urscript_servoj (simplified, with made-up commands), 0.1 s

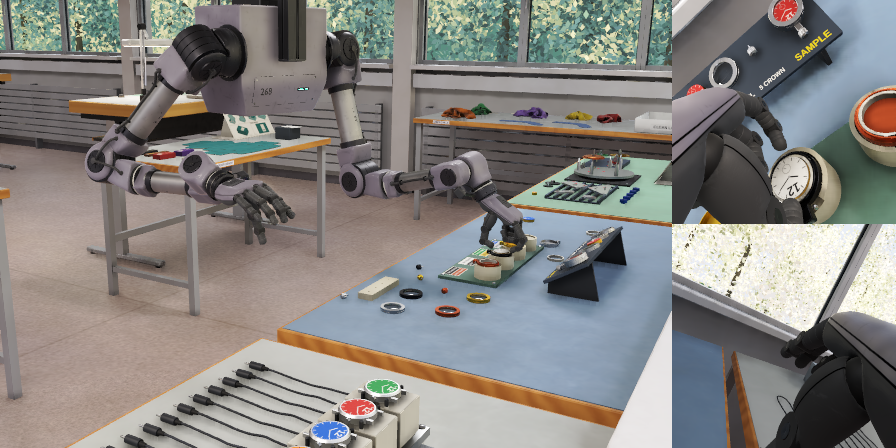R joints -42 22 135 -25 -22 55, 363 -300 190, 61 13 -78, 79 -16 59, 96, tips 15 -12 123, 26 105 124, 5 106 125, -16 106 122, -40 102 103. L joints 8 3 98 -4 -69 12, 526 308 48, 0 0 -100, -98 -20 0, 28, tips 15 -17 108, 24 -75 109, 5 -44 74, -11 -40 66, -27 -37 59. Torso joints 547. Base. Camera 1444 -1272 563, -66 71 -24, 73 68 1
right: servoj([-0.7326, 0.3855, 2.3567, -0.4298, -0.3857, 0.9553])
right: rq_move(0)
right: set_thumb([0.015, -0.012, 0.123])
right: set_index([0.026, 0.105, 0.124])
right: set_middle([0.005, 0.106, 0.125])
right: set_ring([-0.016, 0.106, 0.122])
right: set_little([-0.040, 0.102, 0.103])
left: servoj([0.1358, 0.0517, 1.7018, -0.0773, -1.2043, 0.2107])
left: rq_move(181)
left: set_thumb([0.015, -0.017, 0.108])
left: set_index([0.024, -0.075, 0.109])
left: set_middle([0.005, -0.044, 0.074])
left: set_ring([-0.011, -0.040, 0.066])
left: set_little([-0.027, -0.037, 0.059])
set_torso([0.547])
set_base([0.000, 0.000, 0.0000])

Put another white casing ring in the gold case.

left: servoj([0.1385, 0.0523, 1.7144, -0.0764, -1.2199, 0.2092])
left: rq_move(178)
left: set_thumb([0.015, -0.016, 0.108])
left: set_index([0.023, -0.076, 0.109])
left: set_little([-0.027, -0.038, 0.059])
set_base([0.000, 0.000, -0.0001])
